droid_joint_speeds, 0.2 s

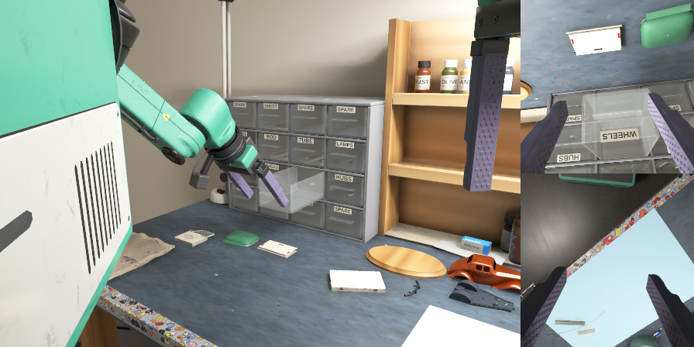R joints 107 7 -88 75 -75 98 -111, 384 73 287, 0 0 -100, 0 100 0, 80. L joints 57 131 -105 121 23 -21 89, 278 605 124, 47 43 -77, -67 74 0, 80. Torso joints 735. Camera 188 -158 367, 10 96 -25, 99 -11 -2

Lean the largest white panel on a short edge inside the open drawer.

[0.00, -0.02, -0.01, -0.04, 0.00, 0.00, -0.02, 0.00, -0.05, -0.09, -0.09, -0.02, -0.19, 0.36, -0.29, 0.00, 0.000]
